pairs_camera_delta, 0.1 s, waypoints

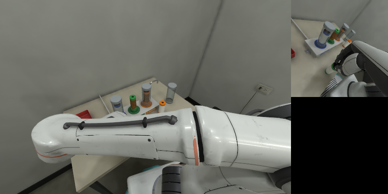R -121 179 513, 4 70 71, 55 -61 57, 6, tips 21 53 176, 34 80 178, 9 80 178, -14 61 79, -31 60 72. Camera 609, 0 -75 -67

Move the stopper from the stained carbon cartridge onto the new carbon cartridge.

position x=+0 y=+0 z=+0 rotation rx=-0.3 ry=-0.1 rz=+0.0 grip=+2 thumb thumb_x=+0 thumb_y=+0 thumb_z=+0 index index_x=+0 index_y=+2 index_z=+0 middle middle_x=+0 middle_y=+1 middle_z=+0 ring ring_x=+0 ring_y=+0 ring_z=+0 little little_x=+1 little_y=-1 little_z=+1
